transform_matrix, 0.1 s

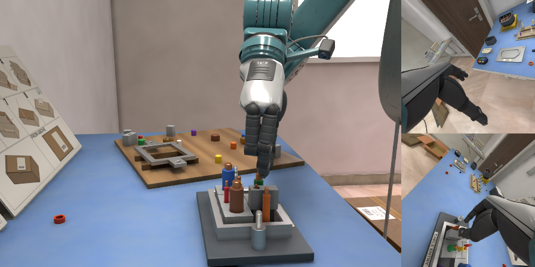R 437 -102 109, -1 0 -100, 75 66 0, 7, tips 16 31 124, 16 63 125, 6 43 73. L 373 500 248, 0 0 -100, -86 -50 0, 96, tips 15 12 123, 21 -106 124, 4 -106 125. Base. Camera 756 279 267, -49 -84 -23, -86 51 -2
right matrix: -0.661 0.751 -0.005 0.437 0.751 0.661 0.002 -0.102 0.005 -0.002 -1.000 0.109; gripper: 0.007; thumb: 0.016 0.031 0.124; index: 0.016 0.063 0.125; middle: 0.006 0.043 0.073
left matrix: 0.504 -0.864 0.003 0.373 -0.864 -0.504 -0.003 0.500 0.004 -0.001 -1.000 0.248; gripper: 0.096; thumb: 0.015 0.012 0.123; index: 0.021 -0.106 0.124; middle: 0.004 -0.106 0.125
base: 0.000 0.000 0.000

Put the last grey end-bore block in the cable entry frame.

right matrix: -0.565 0.825 -0.004 0.442 0.825 0.565 0.001 -0.100 0.004 -0.003 -1.000 0.103; gripper: 0.011; thumb: 0.015 0.028 0.124; index: 0.015 0.066 0.125; middle: 0.006 0.043 0.074
left matrix: 0.504 -0.864 0.003 0.373 -0.864 -0.504 -0.003 0.499 0.004 -0.001 -1.000 0.248
